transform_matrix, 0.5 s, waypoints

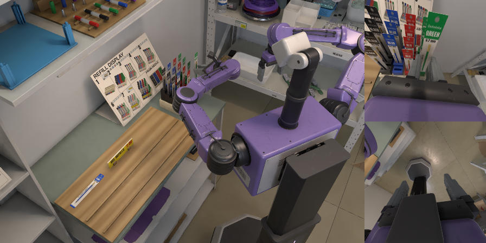R 383 -183 296, 0 0 -100, 0 -100 0, 94. L 669 23 194, 81 39 -44, 43 -90 0, 25. Base. Camera -520 662 1265, 62 -28 -73, -43 -90 -1
right matrix: 1.000 0.001 0.001 0.383 0.001 -1.000 0.001 -0.183 0.001 -0.001 -1.000 0.296; gripper: 0.094
left matrix: 0.393 0.434 0.811 0.669 0.191 -0.901 0.390 0.023 0.900 0.002 -0.437 0.194; gripper: 0.025
base: 0.000 0.000 0.000

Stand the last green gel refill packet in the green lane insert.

right matrix: 1.000 0.001 0.001 0.383 0.001 -1.000 0.002 -0.182 0.001 -0.002 -1.000 0.297
left matrix: 0.388 0.436 0.812 0.684 0.190 -0.900 0.392 0.034 0.902 0.002 -0.432 0.179; gripper: 0.022
base: 0.000 0.000 -0.001
